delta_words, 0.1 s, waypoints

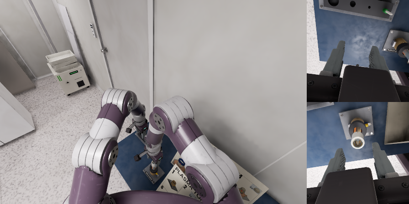R 0 762 316, 0 100 0, 65 0 -76, 53. L -78 755 487, 1 100 0, 65 0 -76, 48. Base. Camera 953, 0 70 72, 100 0 0

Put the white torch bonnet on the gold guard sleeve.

R left 8 up 29 near 9 tipaway 0 L right 0 ccw 1 B500500500
